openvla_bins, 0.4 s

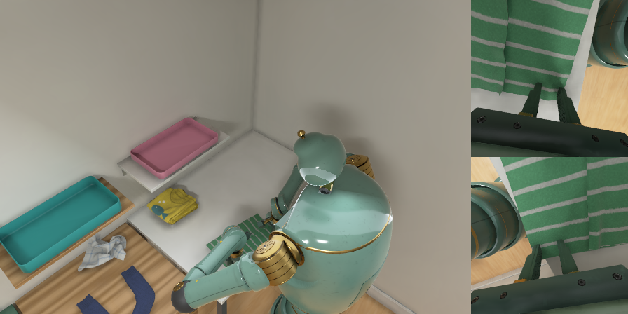R 179 348 1575, 0 74 67, -61 -53 58, 28. L -6 448 1461, -1 74 68, 62 54 -58, 28. Base. Camera 2106, 1 -74 -67

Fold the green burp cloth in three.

127 127 129 128 128 128 46 127 127 129 128 128 129 49 128 128 128
